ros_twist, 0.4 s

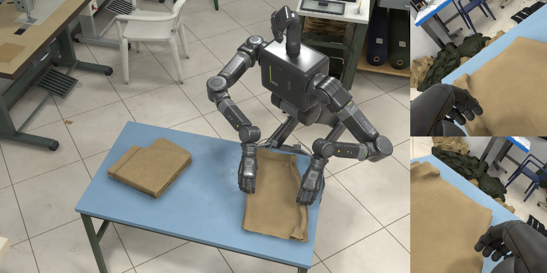R 525 240 63, -5 11 -99, 79 61 3, 57, tips 15 11 124, 21 83 125, 4 83 125, -12 83 121, -28 86 109. L 413 414 64, 9 -9 -99, -89 -46 -3, 57, tips 15 -11 124, 21 -83 125, 4 -83 125, -13 -83 122, -27 -85 109. Base. Camera 1492 1056 1565, -47 -54 -70, -75 66 -1

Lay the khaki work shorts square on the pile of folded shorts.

right_twist: {linear: {x: -0.003, y: 0.004, z: -0.068}, angular: {x: 0.00, y: 0.01, z: -0.02}}
right_gripper: {position: 0.057}
right_thumb: {thumb_x: 0.000, thumb_y: 0.000, thumb_z: 0.000}
right_index: {index_x: 0.000, index_y: 0.000, index_z: 0.000}
right_middle: {middle_x: 0.000, middle_y: 0.000, middle_z: 0.000}
right_ring: {ring_x: 0.000, ring_y: 0.000, ring_z: 0.000}
right_little: {little_x: 0.000, little_y: 0.000, little_z: 0.000}
left_twist: {linear: {x: 0.005, y: -0.007, z: -0.068}, angular: {x: 0.00, y: 0.00, z: 0.00}}
left_gripper: {position: 0.057}
left_thumb: {thumb_x: 0.000, thumb_y: 0.000, thumb_z: 0.000}
left_index: {index_x: 0.000, index_y: 0.000, index_z: 0.000}
left_middle: {middle_x: 0.000, middle_y: 0.000, middle_z: 0.000}
left_ring: {ring_x: 0.000, ring_y: 0.000, ring_z: 0.000}
left_little: {little_x: 0.000, little_y: 0.000, little_z: 0.000}
cmd_vel: {linear: {x: 0.000, y: 0.000}, angular: {z: 0.000}}
